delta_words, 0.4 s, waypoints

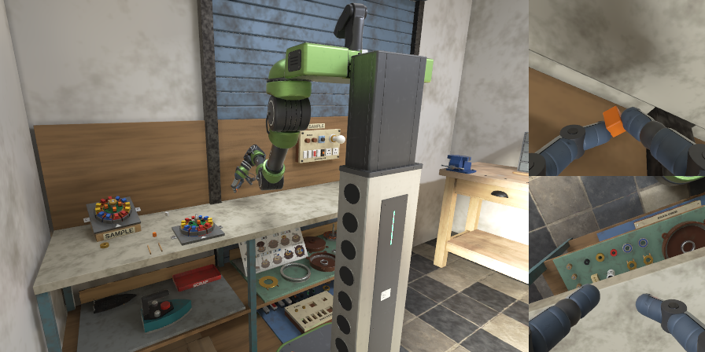R 596 421 1449, -1 100 0, -96 -1 -26, 66, tips 0 -21 146, 12 104 128, -12 21 147. L -158 444 1530, -30 91 28, -60 5 -80, 53, tips 0 12 146, 12 -106 126, -12 -10 144. Base. Camera 519, 0 23 97, 100 1 0

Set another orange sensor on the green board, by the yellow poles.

R right 0 tipaway 0 close 1t500500500i500500500m500500500 L left 34 up 18 near 66 tipaway 34 ccw 32 tipright 1 close 15t500493497i500500500m500508497 B500500500
